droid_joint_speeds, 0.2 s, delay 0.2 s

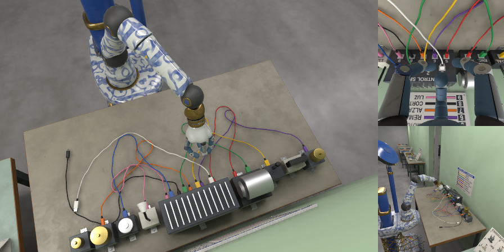R joints -18 20 9 93 -27 40 -17, 613 198 141, 54 0 -84, 42 87 27, 33, tips 0 -20 141, 29 17 146, 18 -10 97. Torso joints 402. Base. Camera 862 32 1086, -37 15 -92, 34 94 2

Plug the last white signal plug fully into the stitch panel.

[0.43, -0.31, -0.03, 0.42, 0.26, -0.25, -0.45, 0.79, 0.000, 0.000, 0.000, 0.000, 0.000, 0.000, -0.021, 0.012, 0.007, 0.000, 0.000, 0.000, 0.00]
